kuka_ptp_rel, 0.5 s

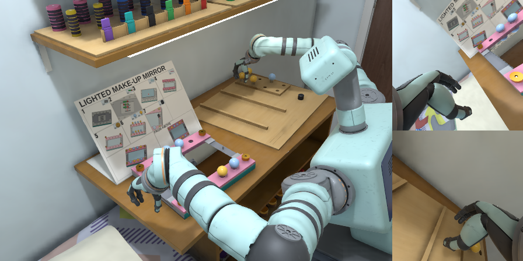R joints 108 82 -80 84 98 -77 70, 685 -382 105, 0 1 -100, 96 -29 0, 44, tips 12 11 104, 17 67 105, 3 68 106. L joints 86 129 -60 124 115 -62 48, 467 426 137, 0 -1 -100, -100 -8 0, 42, tips 12 -12 104, 18 -66 105, 3 -67 105. Torso joints 95. Base. Camera -12 802 754, 53 -64 -56, -79 -61 -5

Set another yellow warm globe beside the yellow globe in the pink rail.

R: PTP_REL {A1 -2.66, A2 0.86, A3 -0.86, A4 -19.60, A5 5.05, A6 5.32, A7 -16.96}
R: GRIP(44.2)
L: PTP_REL {A1 0.14, A2 0.17, A3 0.13, A4 -0.03, A5 0.30, A6 -0.15, A7 -0.13}
L: GRIP(41.6)
SET_torso({t1 -0.9})
